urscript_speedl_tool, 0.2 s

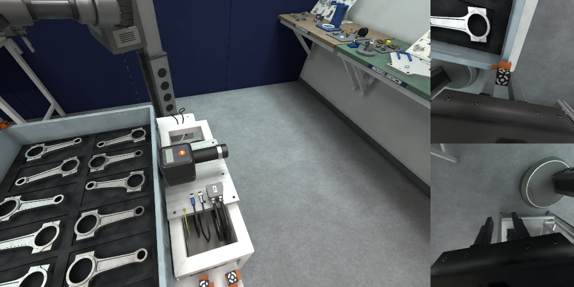R -978 381 981, 0 100 0, 90 0 45, 40. L -864 471 534, 0 100 0, -96 0 -27, 25. Base. Camera 632, 1 75 67, 100 -1 0

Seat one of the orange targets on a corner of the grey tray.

speedl(in_tool([0.000, 0.000, 0.000, 0.00, 0.00, 0.00]), a=5) # right
rq_move(163) # right
speedl(in_tool([-0.001, 0.000, 0.057, 0.00, 0.00, 0.00]), a=5) # left
rq_move(255) # left
set_base([0.000, 0.000, 0.00])
